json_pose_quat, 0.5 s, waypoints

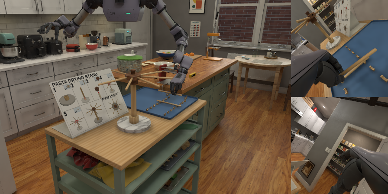R 469 -345 450, 62 10 -78, 79 -9 61, 96, tips 15 -12 123, 26 105 124, 5 106 125, -16 106 122, -40 102 103. L 346 436 91, 0 -1 -100, -87 49 0, 5, tips 15 -38 124, 21 -57 126, 5 -57 125, -12 -41 58, -27 -38 54. Base. Camera 1816 537 592, -92 -19 -34, -20 98 0
{"right": {"position": [0.469, -0.345, 0.450], "rotation": [0.188, 0.685, 0.649, 0.272], "gripper": 0.096, "thumb": [0.015, -0.012, 0.123], "index": [0.026, 0.105, 0.124], "middle": [0.005, 0.106, 0.125], "ring": [-0.016, 0.106, 0.122], "little": [-0.040, 0.102, 0.103]}, "left": {"position": [0.346, 0.436, 0.091], "rotation": [0.002, 0.504, -0.863, 0.002], "gripper": 0.005, "thumb": [0.015, -0.038, 0.124], "index": [0.021, -0.057, 0.126], "middle": [0.005, -0.057, 0.125], "ring": [-0.012, -0.041, 0.058], "little": [-0.027, -0.038, 0.054]}, "base": [0.000, 0.000, 0.000]}

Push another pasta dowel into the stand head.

{"right": {"position": [0.470, -0.346, 0.450], "rotation": [0.189, 0.685, 0.649, 0.272]}, "left": {"position": [0.411, 0.353, 0.174], "rotation": [0.003, 0.340, -0.940, 0.033], "gripper": 0.000, "thumb": [0.017, -0.055, 0.118], "index": [0.020, -0.048, 0.122], "middle": [0.005, -0.050, 0.121], "ring": [-0.012, -0.042, 0.056], "little": [-0.027, -0.039, 0.052]}}
